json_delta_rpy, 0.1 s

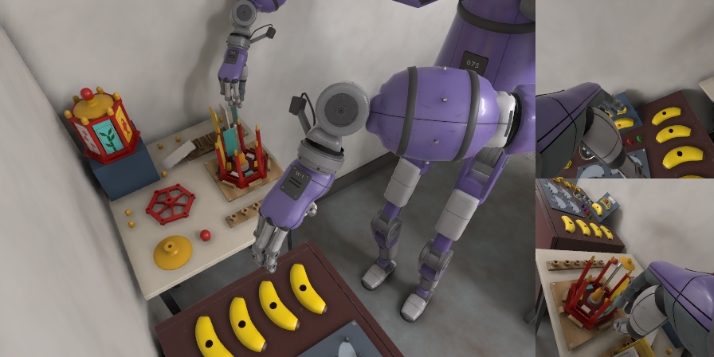R 318 -487 972, 9 6 -99, 90 41 11, 15, tips 15 32 125, 24 62 126, 7 62 126, -10 41 66. L 605 -7 1113, 0 0 -100, -100 0 0, 96, tips 15 12 123, 21 -106 124, 4 -106 125, -13 -107 122. Base. Camera 831 252 1632, -41 -52 -75, -72 69 -8

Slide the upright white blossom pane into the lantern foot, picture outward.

{"right": {"position": {"x": 7.7, "y": -14.2, "z": -3.9}, "rotation": {"roll": 0.0, "pitch": 0.2, "yaw": -6.3}}}
